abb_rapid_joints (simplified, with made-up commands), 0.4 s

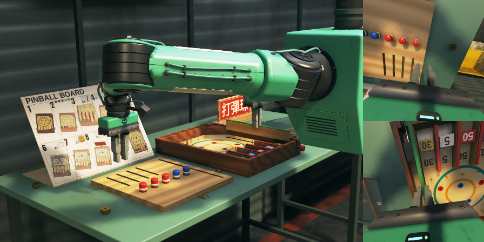R joints 81 54 -89 120 -98 87 -113, 487 -230 72, 0 0 -100, 1 100 0, 7. L joints 113 67 -124 109 94 -75 39, 527 398 97, 0 0 -100, 2 100 0, 18. Torso joints 604. Base. Camera -506 1270 519, 66 -72 -23, -74 -67 -2
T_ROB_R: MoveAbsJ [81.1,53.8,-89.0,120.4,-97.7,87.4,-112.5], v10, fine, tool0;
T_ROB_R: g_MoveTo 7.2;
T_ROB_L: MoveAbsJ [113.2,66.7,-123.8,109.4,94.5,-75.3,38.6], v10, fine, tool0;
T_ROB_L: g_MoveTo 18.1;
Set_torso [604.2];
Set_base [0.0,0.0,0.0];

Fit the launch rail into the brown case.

T_ROB_R: MoveAbsJ [78.7,53.4,-91.8,119.2,-101.4,83.9,-112.6], v100, fine, tool0;
T_ROB_R: g_MoveTo 0.0;
